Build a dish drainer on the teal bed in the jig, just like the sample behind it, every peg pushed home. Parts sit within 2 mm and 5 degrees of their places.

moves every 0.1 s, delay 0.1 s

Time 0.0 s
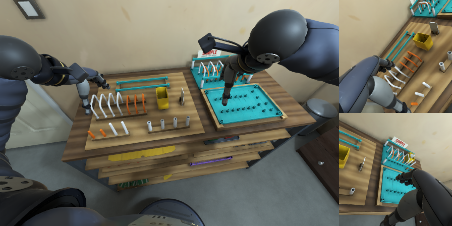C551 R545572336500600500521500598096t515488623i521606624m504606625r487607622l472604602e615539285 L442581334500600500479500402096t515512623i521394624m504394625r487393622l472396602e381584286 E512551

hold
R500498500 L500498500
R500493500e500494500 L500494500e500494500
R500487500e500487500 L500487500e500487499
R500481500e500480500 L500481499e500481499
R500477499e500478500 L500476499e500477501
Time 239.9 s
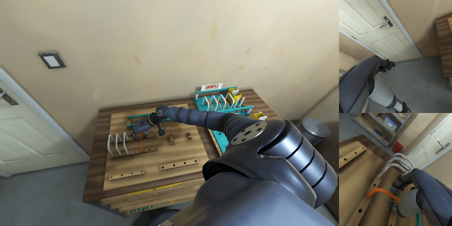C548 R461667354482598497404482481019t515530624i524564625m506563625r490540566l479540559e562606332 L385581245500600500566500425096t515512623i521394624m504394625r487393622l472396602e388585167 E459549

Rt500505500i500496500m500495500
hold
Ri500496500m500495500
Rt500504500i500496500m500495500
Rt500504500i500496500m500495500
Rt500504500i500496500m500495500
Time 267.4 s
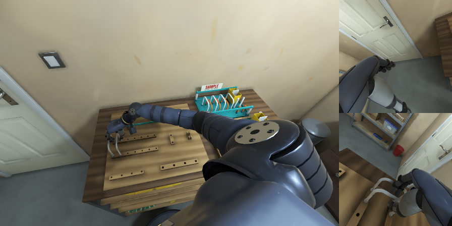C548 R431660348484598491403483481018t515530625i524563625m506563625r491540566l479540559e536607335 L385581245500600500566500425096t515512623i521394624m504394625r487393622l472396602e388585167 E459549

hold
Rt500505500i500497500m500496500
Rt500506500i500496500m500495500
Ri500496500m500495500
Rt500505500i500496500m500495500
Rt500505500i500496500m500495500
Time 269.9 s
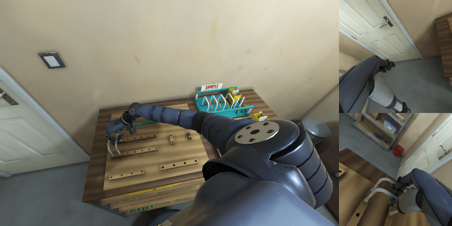C548 R431660348484598491403483481005t515537625i523558625m507556626r490539564l479540557e536607335 L385581245500600500566500425096t515512623i521394624m504394625r487393622l472396602e388585167 E459549

R500477500
R502473500
R505479501500503500500
R510488503500506500500
R524494506500513500500
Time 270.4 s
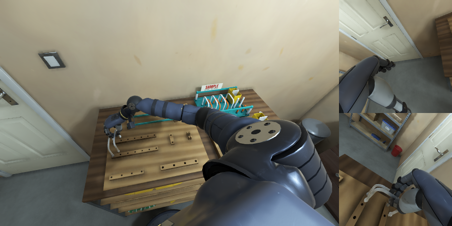C548 R432649348484598492403483484004t515537624i523558625m507556626r490539564l479540557e539604338 L385581245500600500566500425096t515512623i521394624m504394625r487393622l472396602e388585167 E459549

R538496509500520500500
R551495511500527500500
R558493512500531500500
R561492512500534500500e559498478
R561493511500534500500
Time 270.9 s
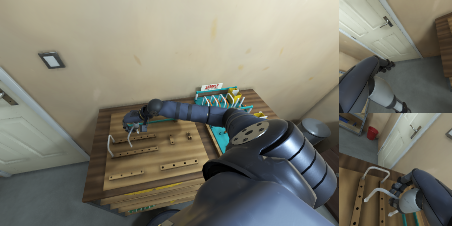C548 R456646354482598500405483527004t515537624i523558625m507556626r490539564l478540557e563602335 L385581245500600500566500425096t515512623i521394624m504394625r487393622l472396602e388585167 E459549

R561494511500534500500
R561494510500535500500
R561494509499535500500
R562494509499535499500
R562494509500535499500
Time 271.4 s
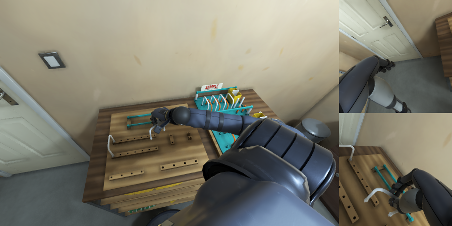C548 R489642360484598510440482578004t515537624i523558625m507556626r490539564l479540557e589600320 L385581245500600500566500425096t515512623i521394624m504394625r487393622l472396602e388585167 E459549

R562494507500535499500
R562495506500535499500
R563495505499535499500
R563495504499535499500
R563495503499535498500
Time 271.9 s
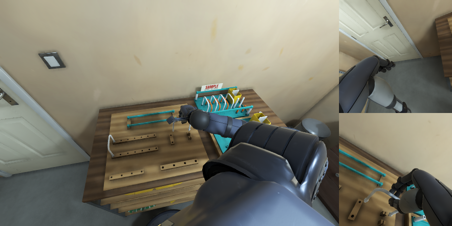C548 R525638364494598518503482598004t515537624i523558625m507556626r490539564l479540557e603598301 L385581245500600500566500425096t515512623i521394624m504394625r487393622l472396602e388585167 E459549

R564495503499535498500
R564495502499535499500e503507475
R564495500499536499500e501507479
R564495499499536499500e498509482
R564496499499535499500e496510484
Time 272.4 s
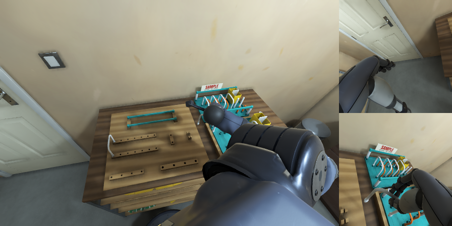C548 R555634365504598518556482581004t515537624i523558625m507556626r490539564l479540557e605600289 L385581245500600500566500425096t515512623i521394624m504394625r487393622l472396602e388585167 E459549

R564496498499535499500e495509488
R562496496498535499500e494508493
R559496496498533500500e494508497
R550499496498528500500e495506499
R539504496499522500500
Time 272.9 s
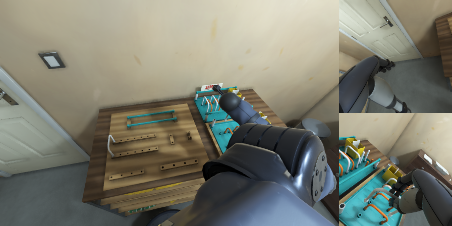C548 R590630363514598512593483531004t515537624i523558625m507556626r490539564l479540557e602605284 L385581245500600500566500425096t515512623i521394624m504394625r487393622l472396602e388585167 E459549

R523516497499513499500
R511528498499506499500
R503536499
R501538499e495507493
R500528499e497504496
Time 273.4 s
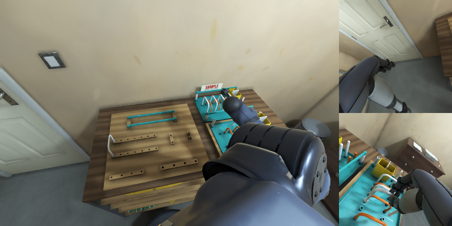C548 R596643363516598509597482519004t515537624i523558625m507556626r490539564l479540557e600608281 L385581245500600500566500425096t515512623i521394624m504394625r487393622l472396602e388585167 E459549

R500517499e498503497
hold
R500502500
hold
hold
R500503498499499500500
